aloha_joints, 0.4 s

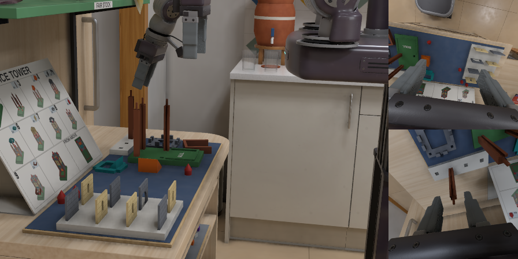R joints -13 39 25 86 -30 13 47, 552 -104 191, 34 -4 -94, 10 99 0, 40. L joints 10 6 11 128 0 35 -11, 337 240 328, 0 0 -100, 0 100 0, 94. Torso joints 893. Base. Camera 112 1452 467, 18 -95 -25, -98 -19 2
[0.183, 0.111, 0.192, 2.235, 0.001, 0.603, -0.184, 1.00, -0.221, 0.683, 0.434, 1.493, -0.521, 0.227, 0.817, 0.43, 0.893, 0.000, 0.000, 0.000]

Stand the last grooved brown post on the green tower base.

[0.183, 0.110, 0.192, 2.237, 0.001, 0.603, -0.184, 1.00, -0.182, 0.795, 0.312, 1.505, -0.326, 0.193, 0.482, 0.43, 0.893, 0.000, 0.000, 0.000]
